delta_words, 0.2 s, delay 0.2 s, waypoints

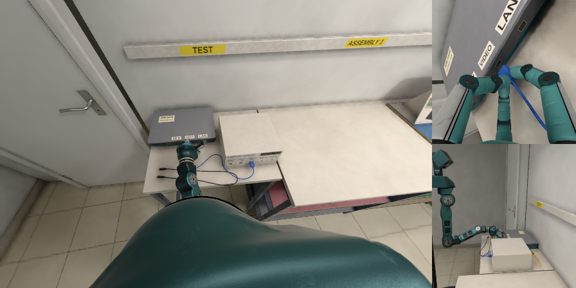R -137 616 417, -9 62 78, 8 78 -62, 8, tips 0 2 144, 17 10 152, -13 7 152. Base. Head -17 55. Camera 1467, 0 82 57, 100 0 0

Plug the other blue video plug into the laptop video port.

R away 8 cw 1 open 3t500499500i465485475m534485473 B500500500 E501500
